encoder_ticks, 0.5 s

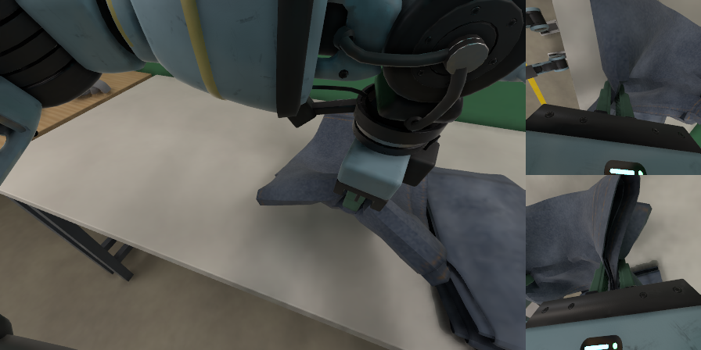R joints 135 10 -88 38 -77 109 -37, 645 -149 992, -17 7 -98, 91 -37 -18, 17. L joints 147 4 -89 97 -76 86 161, 429 -78 993, 17 -6 -98, 91 -37 18, 10. Torso joints 321. Base. Head 10 45. Camera 222 15 1224, 69 12 -71, 17 -98 0
3589,2164,1048,2482,1172,3289,1629,17,3715,2088,1033,3150,1184,3032,3884,10,321,0,0,2048,2162,2561

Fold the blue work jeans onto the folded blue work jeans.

3590,2164,1049,2483,1172,3289,1627,10,3716,2089,1034,3150,1186,3034,3886,5,321,-22,-88,2085,2161,2561
